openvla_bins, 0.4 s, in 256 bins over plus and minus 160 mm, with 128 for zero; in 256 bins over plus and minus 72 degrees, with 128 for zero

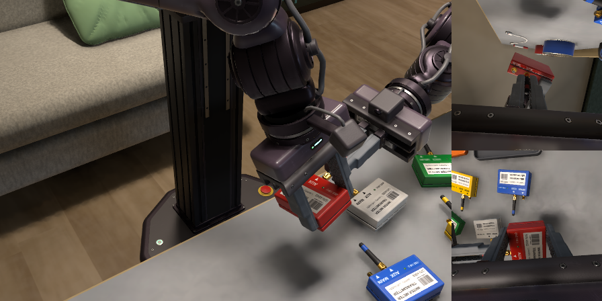R 121 63 612, 37 73 58, -73 61 -31, 54. L 147 20 659, -73 61 -31, 66 51 -55, 7. Camera 570, 0 -77 -64

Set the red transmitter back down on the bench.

128 128 128 128 128 128 104 128 128 128 190 76 154 0
